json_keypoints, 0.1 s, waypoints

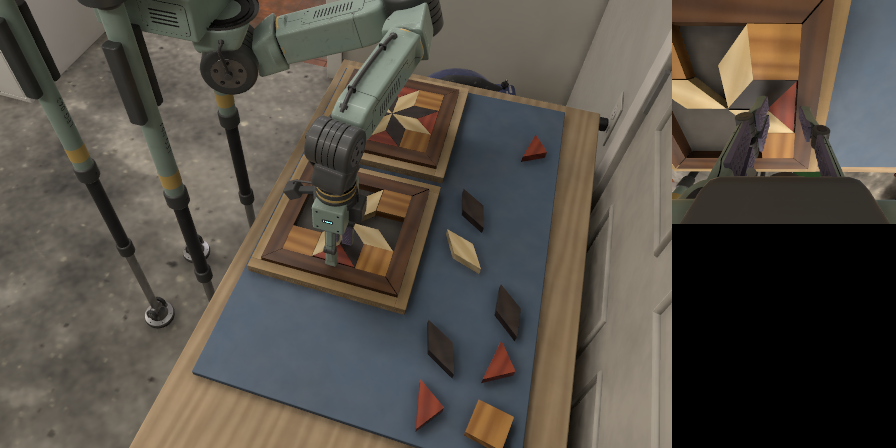R 533 -278 65, 0 0 -100, 0 -100 0, 40. Base. Camera 716 -825 878, -19 58 -79, 95 31 0
{"arm": {"points": [533.3, -277.9, 184.5, 533.4, -248.2, 64.5, 533.5, -307.8, 64.5]}, "base": [0.0, 0.0, 0.000]}

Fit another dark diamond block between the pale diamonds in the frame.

{"arm": {"points": [536.1, -277.8, 194.1, 535.7, -244.9, 73.9, 535.8, -311.7, 74.2]}, "base": [-0.6, -0.1, 0.000]}
